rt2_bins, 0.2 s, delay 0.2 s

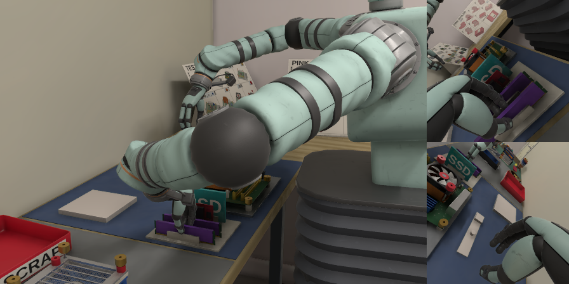R 507 -221 130, -1 1 -100, 35 94 0, 28, tips 13 19 104, 20 60 106, 5 60 105. L 385 189 36, -1 -14 -99, 9 99 -14, 12, tips 13 -27 104, 20 -52 105, 5 -52 105. Base. Camera 82 979 449, 28 -92 -27, -96 -29 0

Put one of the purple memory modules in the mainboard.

0 128 128 128 128 128 128 165 128 128 128 128 128 128 128 128 128 128 128 128 128 128 128 253 128 126 128 128 130 128 128 130 128 128 128 128
